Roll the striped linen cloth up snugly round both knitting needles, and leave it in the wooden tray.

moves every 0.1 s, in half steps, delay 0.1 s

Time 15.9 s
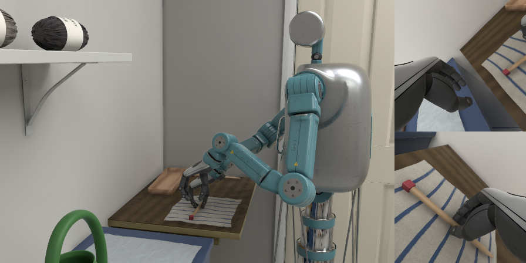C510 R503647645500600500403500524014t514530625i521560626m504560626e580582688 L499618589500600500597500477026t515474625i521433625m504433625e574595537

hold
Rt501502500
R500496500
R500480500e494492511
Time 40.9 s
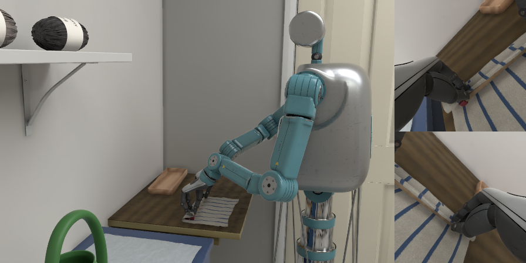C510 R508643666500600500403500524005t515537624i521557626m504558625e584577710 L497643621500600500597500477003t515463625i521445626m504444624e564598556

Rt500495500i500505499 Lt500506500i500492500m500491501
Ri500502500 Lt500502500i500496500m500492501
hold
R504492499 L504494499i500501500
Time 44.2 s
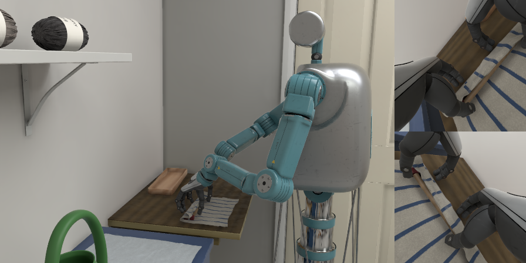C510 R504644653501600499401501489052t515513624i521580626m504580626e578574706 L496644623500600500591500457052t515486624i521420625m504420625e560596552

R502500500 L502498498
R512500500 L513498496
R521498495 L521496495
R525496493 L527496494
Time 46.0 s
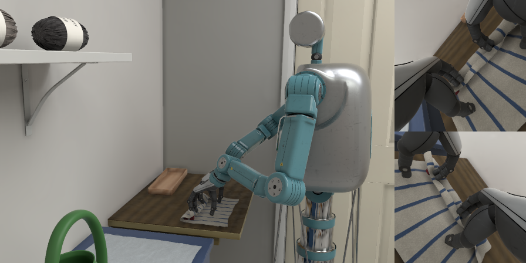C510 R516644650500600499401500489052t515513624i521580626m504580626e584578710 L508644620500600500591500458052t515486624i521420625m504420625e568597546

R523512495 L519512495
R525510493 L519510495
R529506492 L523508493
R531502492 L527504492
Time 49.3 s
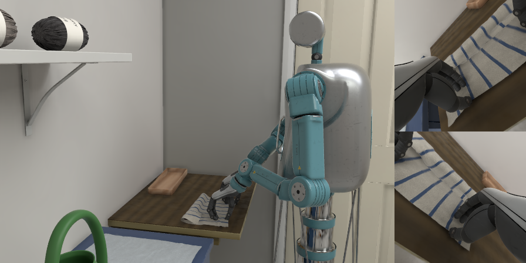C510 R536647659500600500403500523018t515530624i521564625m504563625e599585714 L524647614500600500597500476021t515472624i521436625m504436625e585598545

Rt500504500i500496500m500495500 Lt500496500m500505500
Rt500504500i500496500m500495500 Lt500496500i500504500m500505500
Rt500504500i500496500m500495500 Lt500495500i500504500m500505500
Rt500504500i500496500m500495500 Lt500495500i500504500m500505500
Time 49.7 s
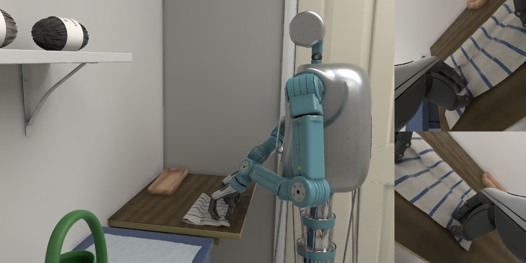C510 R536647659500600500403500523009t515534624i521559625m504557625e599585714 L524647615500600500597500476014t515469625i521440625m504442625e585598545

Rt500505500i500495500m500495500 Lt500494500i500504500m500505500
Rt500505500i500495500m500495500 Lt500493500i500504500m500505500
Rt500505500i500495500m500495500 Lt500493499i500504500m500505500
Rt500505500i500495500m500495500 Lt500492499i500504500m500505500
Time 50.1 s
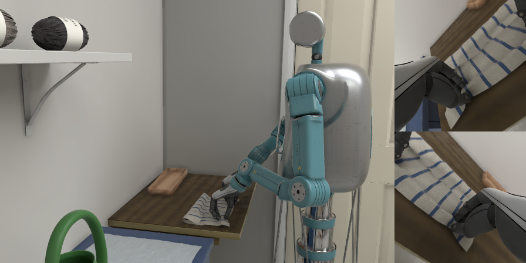C510 R536647659500600500403500523000t515539625i521554625m504552626e599585714 L524647615500600500597500476004t515465625i521444625m504448626e585598545

Rt500506500i500495500m500495500 Lt500493499i500505500m500505500
Ri500494498 Lt500494500i500505500
Rt501508497m500497498 Lt500493499i500505499
Rt501514495i499491497m501495497 Lt500495498i500503499m500502499
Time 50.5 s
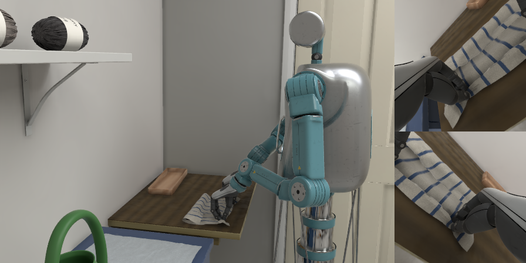C510 R536647659500600500403500523000t515539626i522552626m504549627e599585714 L524647615500600500597500476000t515461626i521448626m504452626e585598545

Rt502518493i498489496m501494496 Lt501489497i500506498m501504498
Lt501484494i499510496m501506497
Lt501482494i499511496
hold
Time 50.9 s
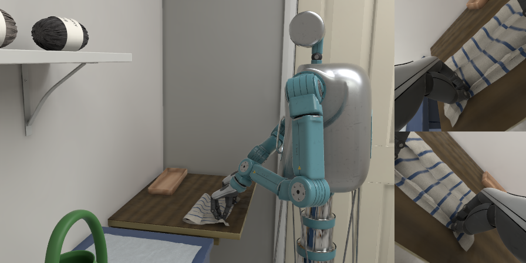C510 R536647658500600500403500523000t514540625i520551626m504549626e599585714 L524647615500600500597500476000t515461625i522449626m504452626e585598545

hold
R495486503i500489496 L496488501
R489470505 L490472503m500506497
R487462504 L488464502
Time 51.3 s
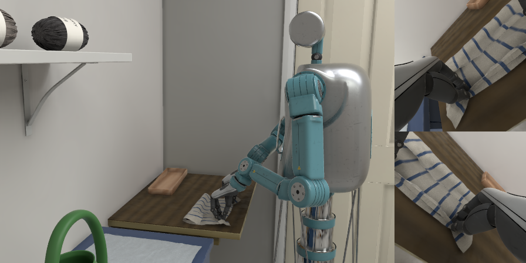C510 R535644659500600500403500523000t515540625i522550626m504548626e599584715 L523644615500600500597500476000t516461625i522449626m504452626e584598545

R489468505 L490468503
R493482503 L494480501
R498494502
hold
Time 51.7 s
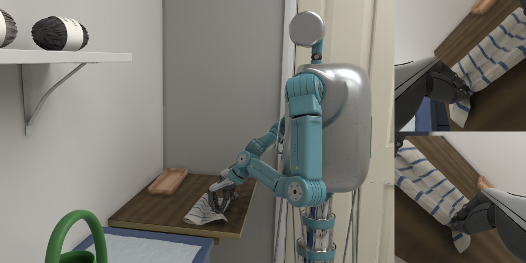C510 R534640659500600500403500523000t515540625i523550626m504548625e597583716 L522640615500600500597500476000t516461625i522449626m504452626e582598546

hold
R481492503e484490502 L483490504
R460480510e471482502 L462480511
R433468519e462476499 L437470517
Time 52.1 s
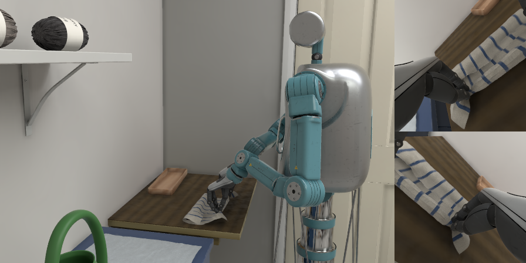C510 R530638660500600500403500523000t515540625i523550626m504548625e594581716 L518638616500600500597500476000t516461625i522449626m504452626e579599547

R416464522e454472495 L420466521
R410474524e451472489 L414474522
R414490524e456478484 L416490522
R418508523e461484476 L420508521
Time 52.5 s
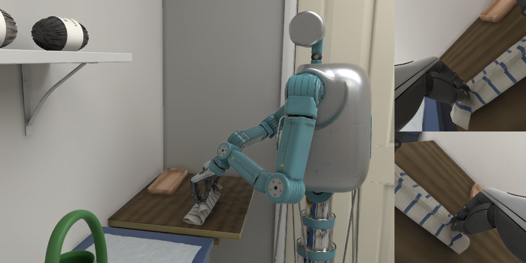C510 R514633664500600500403500523000t515540625i523550626m504548625e587577715 L503633620500600500597500476000t516461625i522449626m504452626e569599553

R424520520e464488471 L427522518
R435526517 L439528516
R447528515 L450528513
R456530512 L458528512
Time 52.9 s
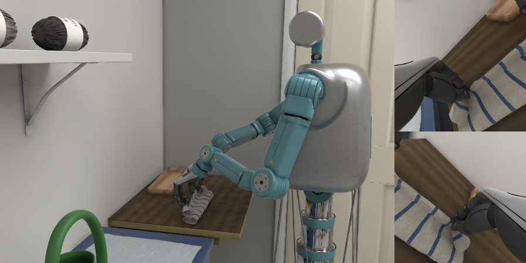C510 R498637668501600500403501523000t515540625i523550626m504548625e578574707 L487638624500600500597500476000t516461625i522449626m504452626e557597561

R460530510 L462528509
R466526509 L467524507
R475520508 L475520507
R485512504 L485510504
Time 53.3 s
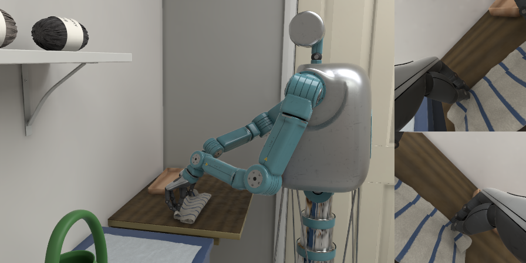C510 R490643670501600500403501523000t515540625i523550626m504548625e575573700 L480643625500600500597500476000t516461625i522449626m504452626e553595565

hold
R500500500
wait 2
Lt501483494
Rt501511496i498495498m500499499 Lt500489496i498505498m500501498
Rt500500498i499504499m500507499 Lt500499498i499496499m500492499
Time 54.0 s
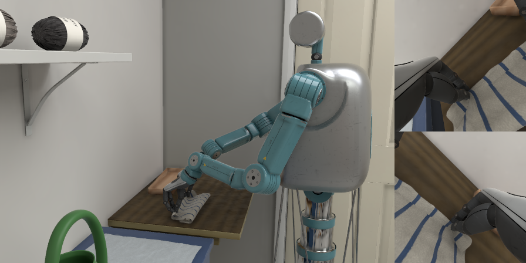C510 R489643670500600500403500523000t515540625i523550626m504548625e574573700 L479643625500600500597500476000t516461625i522449626m504452626e552595565

Rt500493499i499511500m500512500 Lt500506499i499490500m500490499
Rt501492499i499513500m500513500 Lt500508499i500487500m501487500
Rt501492500i499510500 Lt500508500i500492500m500492501
Rt500497500i500503500m500503500 Lt500504501i500498500
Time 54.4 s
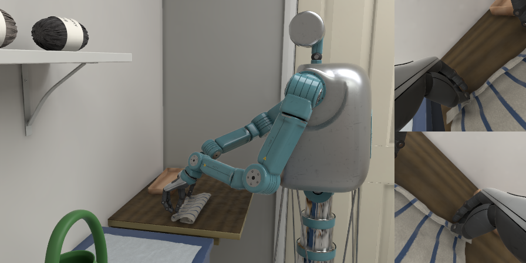C510 R490644670500600500403500523011t515534624i521561625m504560625e574573700 L479644625500600500597500476011t515466624i521439626m504441625e552595565

Lt500501500
R500498500
R494488501 L496490501
R492476503t500496500i500503500m500503500 L492478501t500502500i500498500m500497500
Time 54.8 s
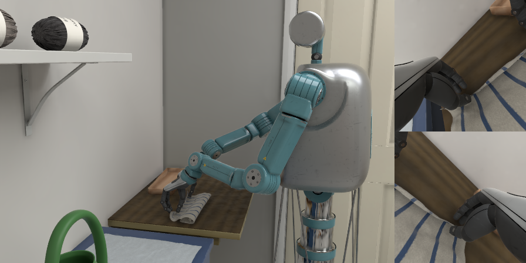C510 R489643670500600500403500523014t515532624i521562625m504562625e574573700 L479643625500600500597500476015t515468624i521439626m504439625e552595565

R505468507t500491500i500509500m500509500 L499468492t500508500i500492500m500492500
R527470510t500486500i500514500m500514500 L517468480t500513500i500487500m500487500
R555476512t500486500i500514500m500514500e534502557 L542476463t500515500i500485500m500486500
R577486513 L555486451i500490500
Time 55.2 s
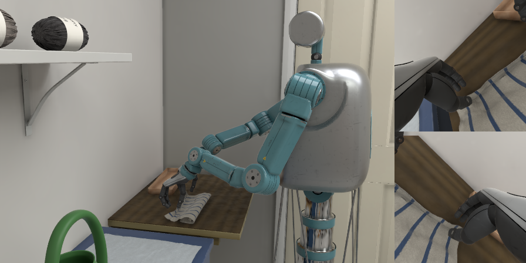C510 R492637672500600500403500523035t515522624i521572625m504572625e577572708 L481637623500600500597500476034t515477624i521429626m504429626e554596561

R579492513 L557492452
R569494512 L551494457
R549496509 L537496469e524498459
R532498505 L523496481e512498473
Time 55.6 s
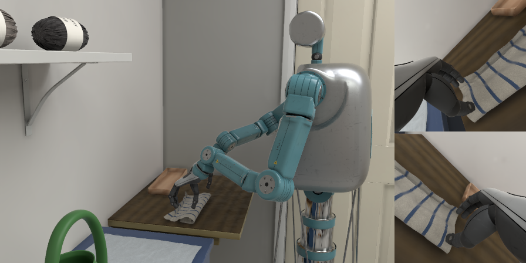C510 R508635675499600500403500523049t515515624i521579625m504579625e587574718 L492635613500600500597500476049t515485624i521422626m504422625e563597550

R514500500 L511498492
R504500501
hold
hold
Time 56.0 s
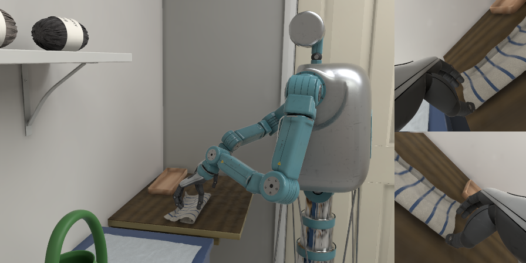C510 R511635675500600500403500523049t515515624i521579625m504579625e588575719 L495635612500600500597500476049t515485624i521422626m504422625e564597549

R496512499t500497500i500503500m500503500 L498514498t500502500i500498500m500497500
R494526497t500495500i500505500m500504500 L496528497t500505500i500495500m500495500
R494536497t500496500i500504500m500504500 L496534497
R496536497 L496536497t500503500
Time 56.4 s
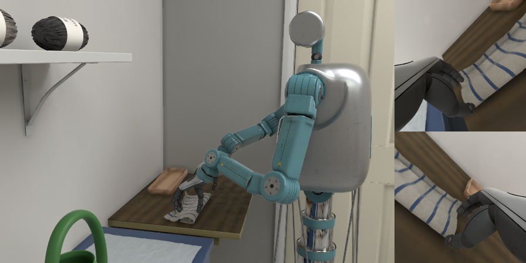C510 R510638675500600500403500523055t515512624i521582625m504582625e588575718 L494638611500600500597500476055t515488624i521418626m504418625e564597549

R498534498 L498534500
R500528500 L500530500
R500522500e497502493 L500522500
R500516500 L500516500
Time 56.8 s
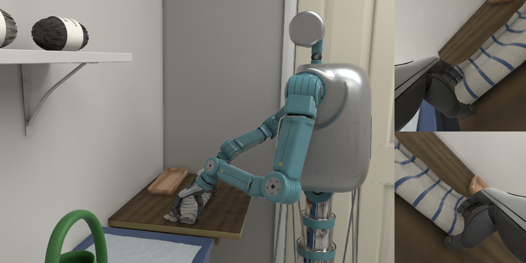C510 R510645675500600500403500523057t515511624i521583625m504583625e588578715 L494646611500600500597500476058t515490624i521417626m504417625e565597549

R498508500 L500508500
R500504500
hold
Rt500504500i500497500m500498500 Lt500496500i500502500m500503500
Rt500506500i500495500m500495500 Lt500494500i500505500m500505500
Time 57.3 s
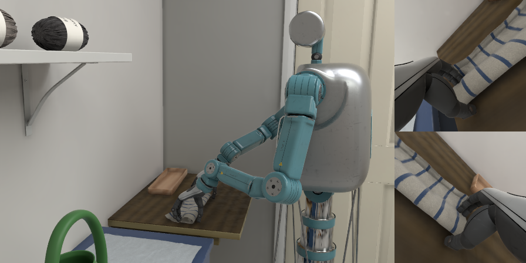C510 R509647675500600500403500523057t515511624i521583625m504583625e588578714 L494647611500600500597500476058t515490624i521417626m504417625e566597549

Rt500506500i500495500 Lm500505500
Rt500505500i500495500m500495500 Lt500495500i500505500m500505500
Rt500504500i500495500m500495500 Lt500496500i500505500m500505500
Rt500503500i500495500m500495500 Lt500496500i500506500m500505500
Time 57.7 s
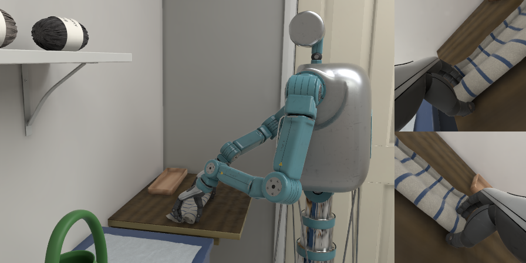C510 R509647675500600500403500523045t515517624i521577625m504578625e588578714 L494647611500600500597500476046t515483624i521422626m504423626e566597549

Rt500503500i500495500m500495500 Lt500497500i500506500m500505500
Rt500503500i500495500m500495500 Lt500496500i500506500m500506500
Rt500503500i500495500m500496500 Li500506500m500505500
Rt500504500i500495500m500495500 Lt500496500i500506500m500506500
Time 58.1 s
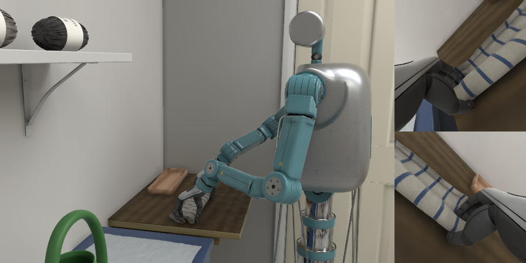C510 R509647675500600500403500523035t515521624i521571625m504571625e588578714 L494647611500600500597500476035t515479624i521430626m504430626e566597549

Rt500504500i500495500m500496500 Lt500496500i500506500m500506500
Rt500504500i500495500m500496500 Lt500496500i500507500m500506500
Rt500504500i500495500m500496500 Lt500496500i500507500m500506500
Rt500504500i500495500m500496500 Lt500496500i500507500m500506500
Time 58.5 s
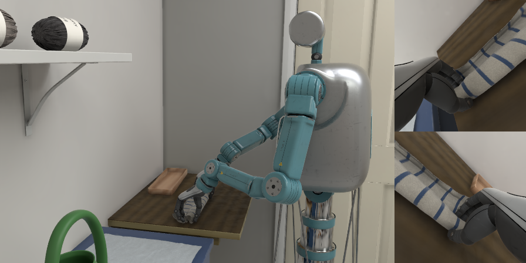C510 R509647675500600500403500523027t515524624i521565625m504567625e588578714 L494647611500600500597500476025t515476624i521436626m504436626e566597549

Rt500504500i500494500m500495500 Lt500495500i500507500m500506500
Rt500505500i500494500m500495500 Lt500495500i500507499m500506500
Rt500506500i500492499m500495500 Lt499495500i500508499m500506500
Rt500504500i499496499m500495500 Lt499495500i500507499m500506500
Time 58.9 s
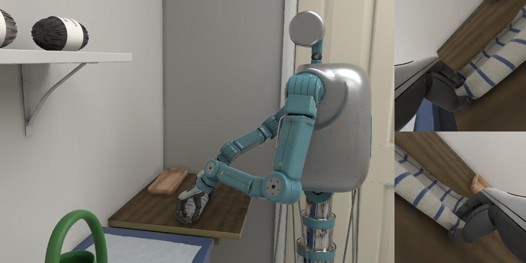C510 R509646675500600500403500523021t515526625i522562627m504561625e588578714 L494647611500600500597500476013t516471625i521444626m504443626e566597549

Rt500502499m500495500 Lt500494500i500506499m500506499
Rm500495500 Lt500494500i500506499m500506500
Rm500494499 Lt500493500
Ri500498499m500493499 Lt500492500
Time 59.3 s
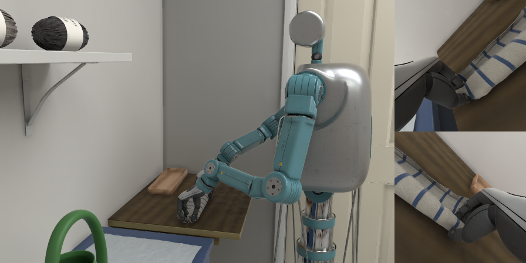C510 R509646675500600500403500523019t515525625i521561626m504557626e588578714 L494647611500600500597500476001t515466625i522449626m504451626e566597549

Rm500493499 Lt500494498m501502499
Rm500493499 Lt501487496i499507497m501504498
Rm500497499 Lt502482494i498510496m501505497
Rt500509499i500495499m501496498 Lt502481494i498511496
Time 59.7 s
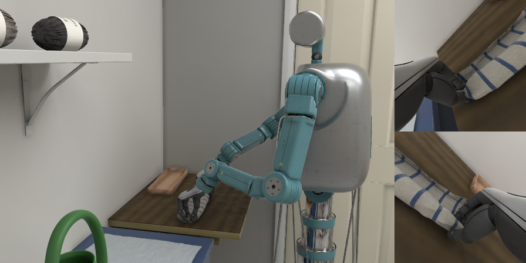C510 R509646675500600500403500523017t515524625i521560626m503553627e588578714 L494647611500600500597500476000t514466626i521452625m504454625e565597549

Rt501515497i500492498m501495497
Rt501518496i499490497m501493497
hold
Rt501517496i499491497m500493497
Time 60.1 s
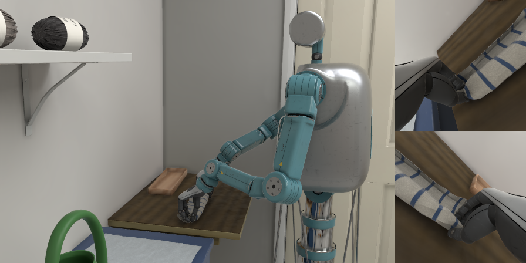C510 R509645675500600500403500523008t516530624i521557625m504550625e588578714 L494647611500600500597500476000t514465625i520451625m505453625e566597549

Rt500510497i500494498m500497498
Ri500493498m500497499
Rt499509498
Rt499510497i500492497m500496498
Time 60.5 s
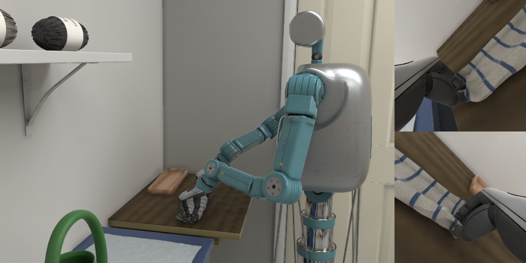C510 R509645675499600500403499523004t517533624i521556625m504548625e588578714 L494647611500600500597500476000t514465625i520451625m505453625e566597549

Rt499511497i500491497
Rt499512497m501496498
R504504501 L498494502
R504492501 L498482502
